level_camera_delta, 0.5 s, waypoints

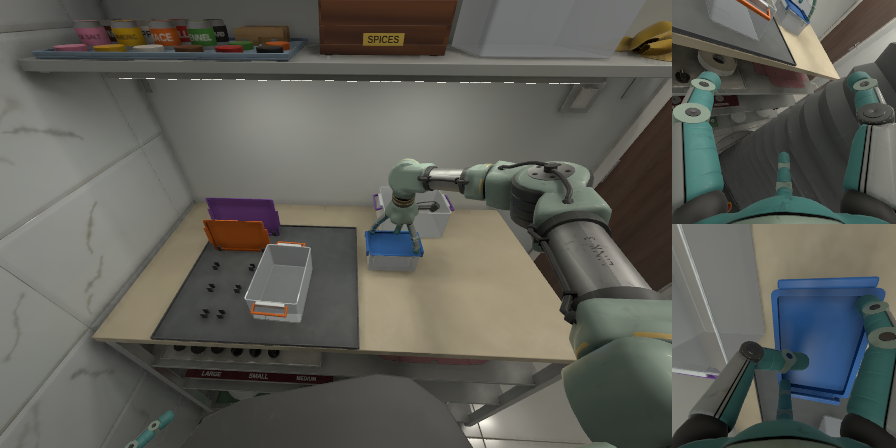R 204 546 575, 13 97 20, -55 24 -80, 114, tips 0 21 120, 75 45 143, -73 44 144. L -241 528 36, 69 32 64, 44 -90 -2, 142, tips 0 82 147, 71 -41 147, -71 -41 147. Base. Camera 641, 0 67 74, 100 0 0

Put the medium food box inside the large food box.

R501491500500500499528t500500500i522503487m478504487 L500500500500500500500 B500500500
